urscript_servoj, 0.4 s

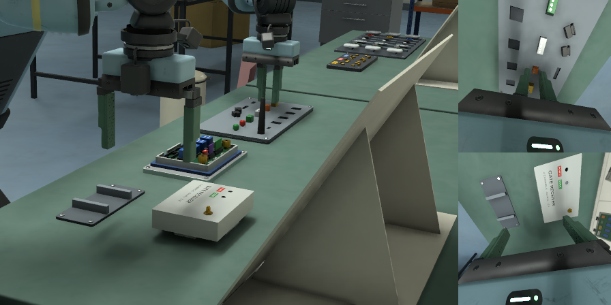R joints 133 39 -96 78 -83 92 -54, 610 -268 114, 1 0 -100, 100 5 1, 109. L joints 135 64 -108 100 -86 82 -52, 516 385 39, 1 0 -100, -100 -5 -1, 20. Torso joints 326. Base. Camera 1104 -1095 412, -39 87 -30, 90 43 5
servoj([2.3210, 0.6803, -1.6748, 1.3667, -1.4399, 1.6029, -0.9394]) # right
rq_move(1) # right
servoj([2.3515, 1.1119, -1.8816, 1.7491, -1.5020, 1.4313, -0.9010]) # left
rq_move(209) # left
set_torso([0.326])
set_base([0.000, 0.000, 0.0000])

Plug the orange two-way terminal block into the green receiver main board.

servoj([2.3369, 1.1089, -1.8846, 1.7528, -1.5112, 1.4157, -0.8931]) # left
set_base([0.000, 0.000, -0.0002])
